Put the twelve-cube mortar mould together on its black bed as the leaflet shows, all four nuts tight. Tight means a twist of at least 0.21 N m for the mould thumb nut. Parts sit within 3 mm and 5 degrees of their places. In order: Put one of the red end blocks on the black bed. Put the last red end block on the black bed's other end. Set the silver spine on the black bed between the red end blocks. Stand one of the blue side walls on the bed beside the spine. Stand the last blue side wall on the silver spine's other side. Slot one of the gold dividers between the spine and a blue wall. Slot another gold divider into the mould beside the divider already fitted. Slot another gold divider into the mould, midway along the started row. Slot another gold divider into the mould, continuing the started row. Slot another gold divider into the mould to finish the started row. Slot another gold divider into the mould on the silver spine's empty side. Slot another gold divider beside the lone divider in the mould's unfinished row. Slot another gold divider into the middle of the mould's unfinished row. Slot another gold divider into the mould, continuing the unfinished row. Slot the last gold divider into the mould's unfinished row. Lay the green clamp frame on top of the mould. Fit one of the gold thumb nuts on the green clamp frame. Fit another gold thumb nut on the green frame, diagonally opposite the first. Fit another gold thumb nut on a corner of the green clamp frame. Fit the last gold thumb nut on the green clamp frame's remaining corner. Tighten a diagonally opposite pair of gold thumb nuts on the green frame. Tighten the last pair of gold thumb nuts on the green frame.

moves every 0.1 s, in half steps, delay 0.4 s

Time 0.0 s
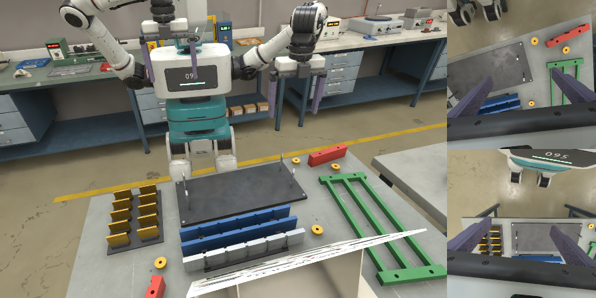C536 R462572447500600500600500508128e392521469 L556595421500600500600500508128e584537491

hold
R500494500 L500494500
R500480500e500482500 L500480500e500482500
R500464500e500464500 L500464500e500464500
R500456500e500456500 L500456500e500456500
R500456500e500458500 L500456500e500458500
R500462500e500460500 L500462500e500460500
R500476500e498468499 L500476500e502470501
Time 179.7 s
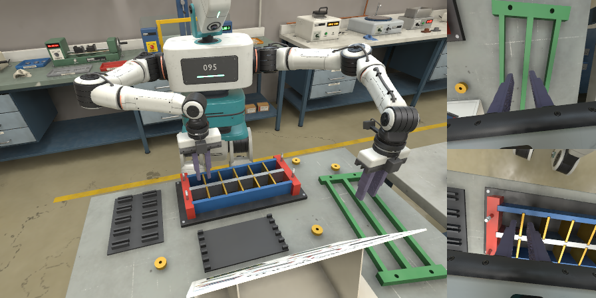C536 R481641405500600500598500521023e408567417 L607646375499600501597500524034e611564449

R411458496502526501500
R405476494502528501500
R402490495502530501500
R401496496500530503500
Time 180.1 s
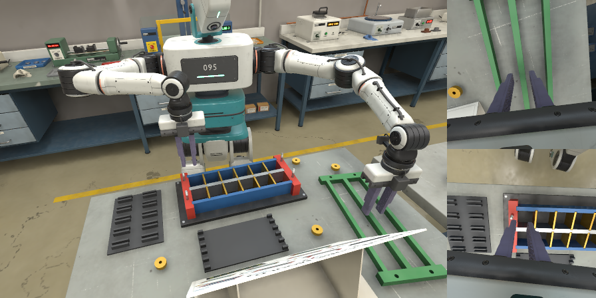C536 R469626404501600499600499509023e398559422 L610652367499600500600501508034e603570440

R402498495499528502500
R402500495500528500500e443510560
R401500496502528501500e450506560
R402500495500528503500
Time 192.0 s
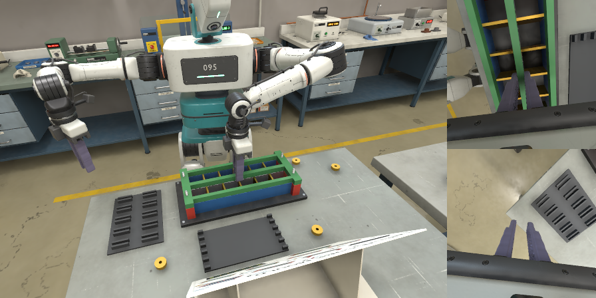C536 R392623400500600499576499435023e357568466 L511644403500600500522500402013e579556427

hold
L500496500
L500486500
L500474500
L500462500
L506462495500496500500
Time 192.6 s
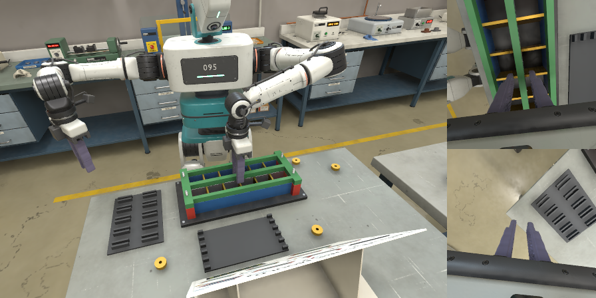C536 R392623400500600499576499435023e357568466 L511644403500600500522500402033e579556427

L519474484500490500500
L536488472501480498500
L551496458501472498500e523498512
L560500450500466500500e523498512
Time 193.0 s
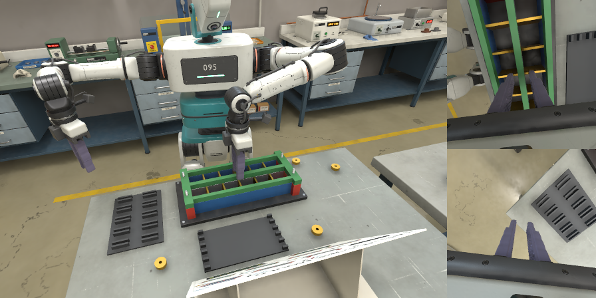C536 R392623400500600499576499435023e357568466 L511638403500600500522500402033e580554428

L564500448500464500500
L564500448500464500500
L564500448500464500500
L562500446498462499500
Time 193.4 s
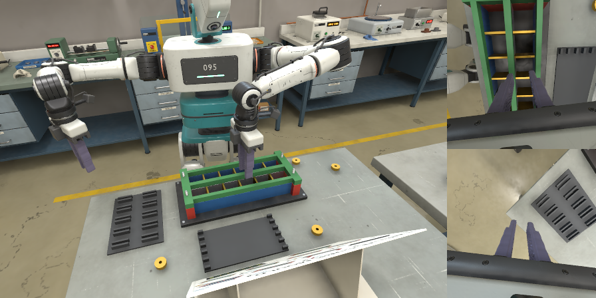C536 R392623400500600499576499435023e357568466 L519635396500600500536500407033e584552430

L562502446498462499500
L565508446498464499500
L565520446500464500500e500510497
L564536448500464500500e494518491
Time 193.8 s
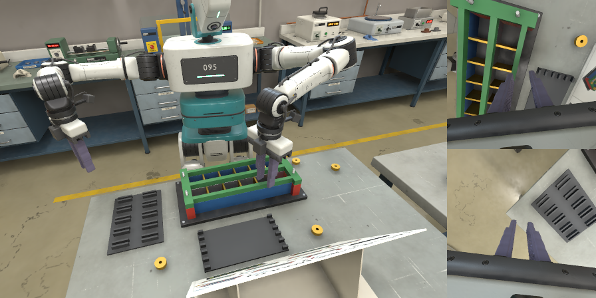C536 R392623400500600499576499435023e357568466 L533634385500600501560501420033e589554433

L561550448498464499500
L561558448498464499500
L560556450498466499500
L548546459498474499500
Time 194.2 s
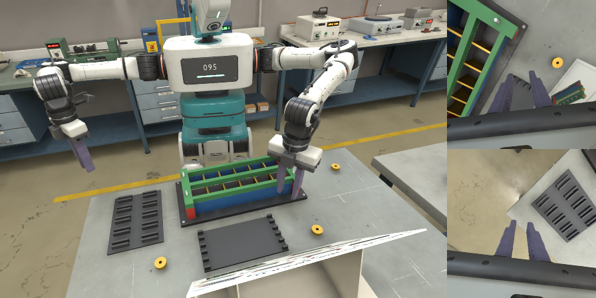C536 R392623400500600499576499435023e357568466 L547637373499600501581501441033e590557433

L531530471498482499500
L516516482498490499500
L506506492498496499500
hold
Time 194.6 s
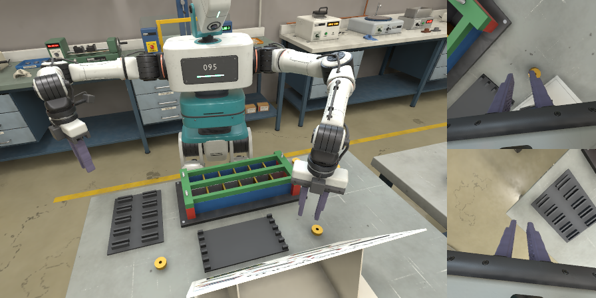C536 R392623400500600499576499435023e357568466 L561649361499600501594501465033e588565429

hold
hold
L500502500500504500516
L500506500500510500500
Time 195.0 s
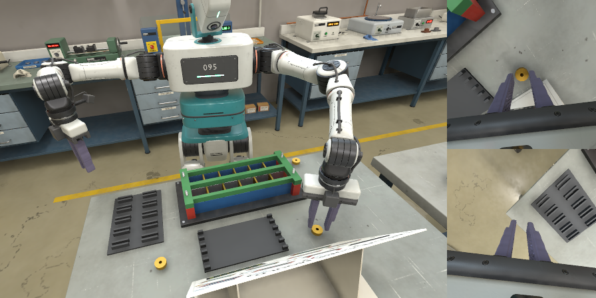C536 R392623400500600499576499435023e357568466 L566653357500600501597501474033e585569427

L500508500500510500500
L500508500500510500500
L500510500
L500512500
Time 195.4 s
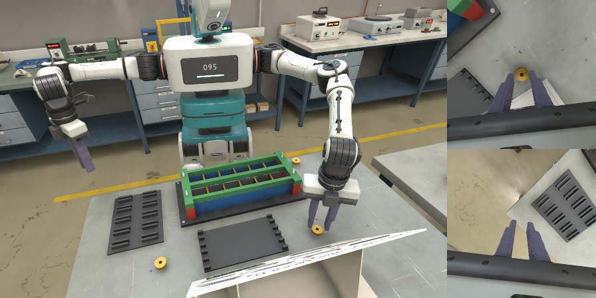C536 R392623400500600499576499435023e357568466 L566653357500600500596500473033e585569428

L500516500
L500520500
L500518500
L500512500
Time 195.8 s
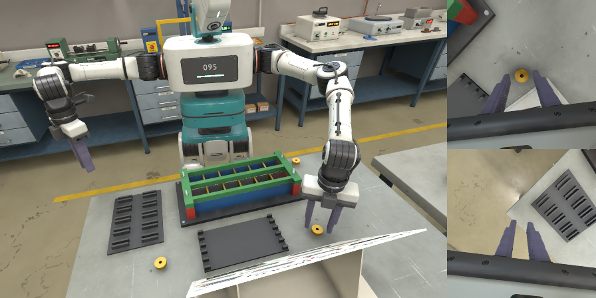C536 R392623400500600499576499435023e357568466 L566655357500600500594500467049e585571427

L500506500
hold
hold
L500500500500500500460
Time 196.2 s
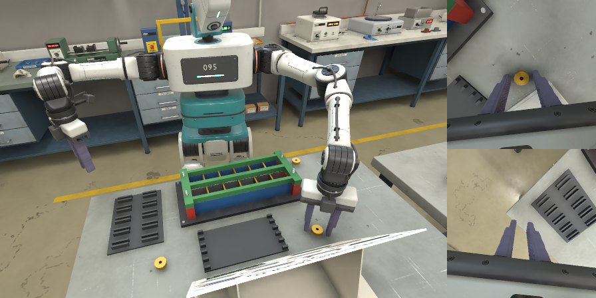C536 R392623400500600499576499435023e357568466 L566659357500600500594500467049e585573427

L500500500500500500460
L500500500500500500460
hold
L500500500500500500460
L500500500500500500490
L500494500500500500490
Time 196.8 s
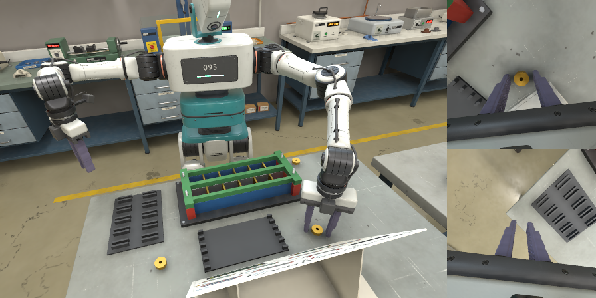C536 R392623400500600499576499435023e357568466 L566660357500600500594500467049e584573427

L499486502500500500490
L488468506498502499500e506470505
L470448513
L452434521500504500500
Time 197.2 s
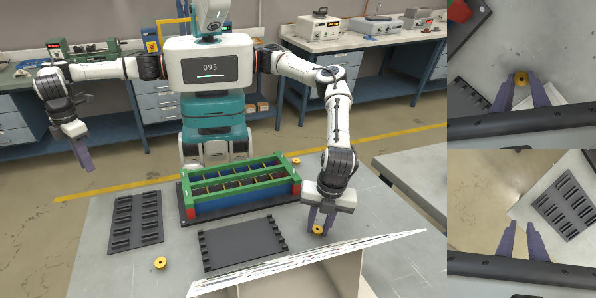C536 R392623400500600499576499435023e357568466 L566660357500600500594500467030e584573427

L437432531502506501500
L429434535502508501500
L425434534502508501500
L421440536503508500500e480460500
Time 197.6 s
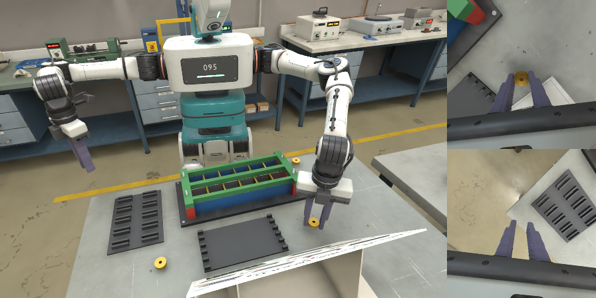C536 R392623400500600499576499435023e357568466 L561651359500600499594499465030e586568428

L416450540502508501500e476458499
L412464542502508501500
L411478543500508500500
L408492544500508500500
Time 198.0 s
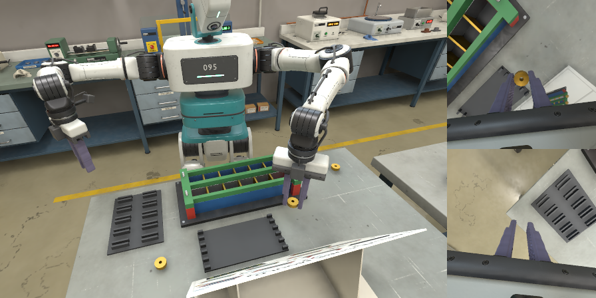C536 R392623400500600499576499435023e357568466 L545636367500600500592500460030e586559429

L406498543502508501500
L406498543502508501500e451490486
L408500544502510501500e447488488
L408500544500510500500e444494488
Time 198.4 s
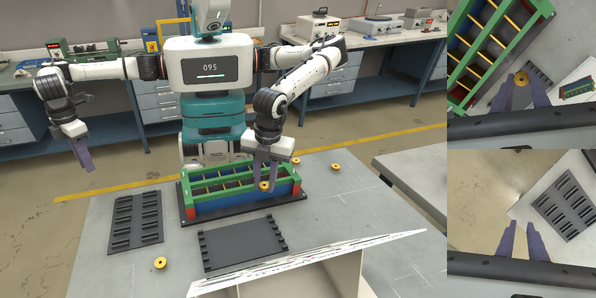C536 R392623400500600499576499435023e357568466 L526630376501600499589499454030e580552428

L407500541500508500500e440496490
L406500543500508500500e436496492
L408498544500508503500e436496495
L408500544500510503500e432500497
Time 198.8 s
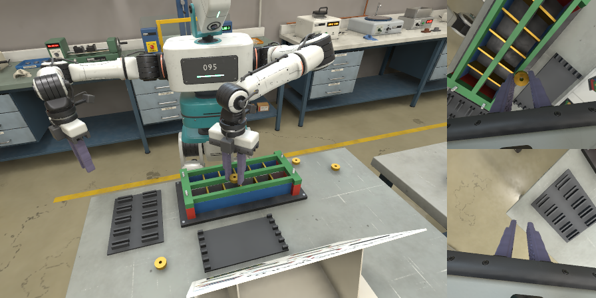C536 R392623400500600499576499435023e357568466 L505629386501600500586500448030e568550425

L407500541500510500500e424502501
L416506540500508500500e429508502
L431512533499506502500e445508504
L453512523
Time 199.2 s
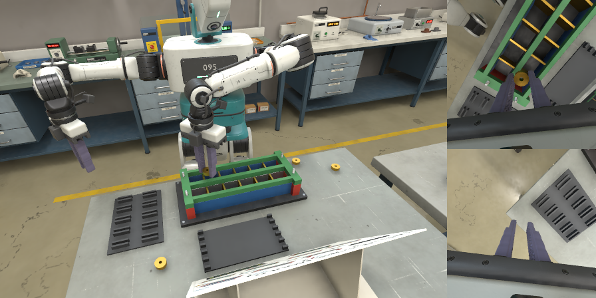C536 R392623400500600499576500435023e357568466 L484629395500600500582500443030e554549423

L477510511502502501500
L493508502502502501500
hold
L500500500
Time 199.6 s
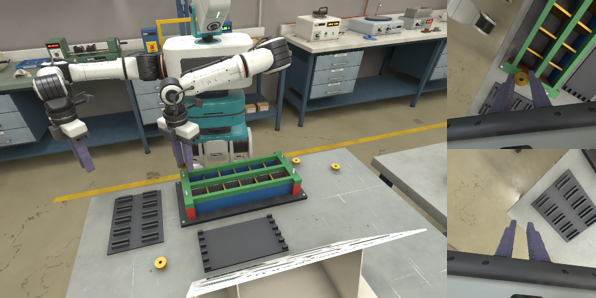C536 R392623400500600499576499435023e357568466 L467631403501600500579499438030e538550424

hold
hold
hold
L501502498
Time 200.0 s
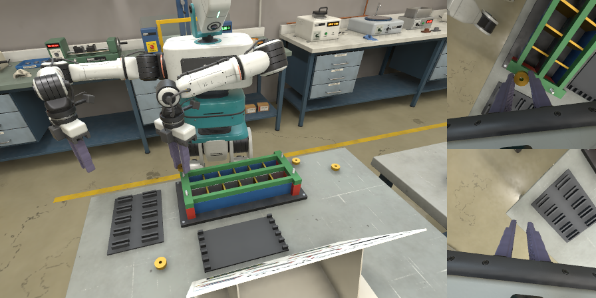C536 R392623400500600499576499435023e357568466 L465633404500600501578500438030e536551424

L501506498
L501510498497500500500
L500510497
L498510499
L499510502
L500510500
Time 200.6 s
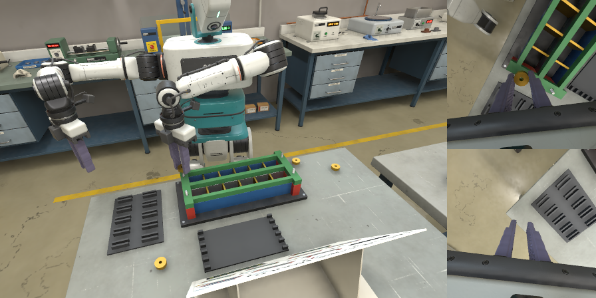C536 R392623400500600499576499435023e357568466 L465634404500600500578500438030e536552424

L500512500
L500512500
L502510501
L502508501
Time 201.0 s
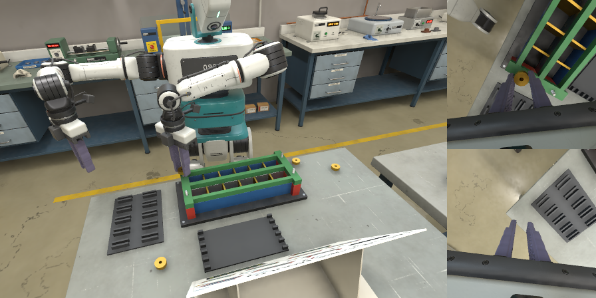C536 R392623400500600499576499435023e357568466 L465636404500600499578500438030e536553423

hold
L500500500
hold
hold
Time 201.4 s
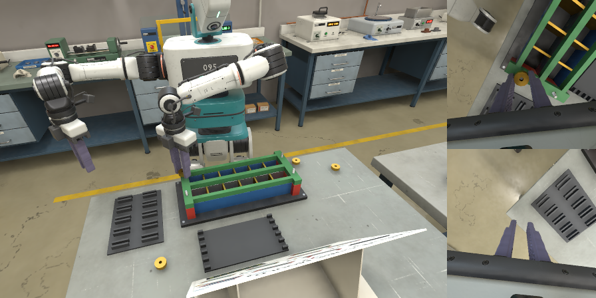C536 R392623400500600499576499435023e357568466 L465638404500600499578500438030e536554423

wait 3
L500500500500546500500
L500502500500592500500
L500502500500604500500e504516495
L500502500500606500500
L500502500500608500500e502512497
L500502500500606500500
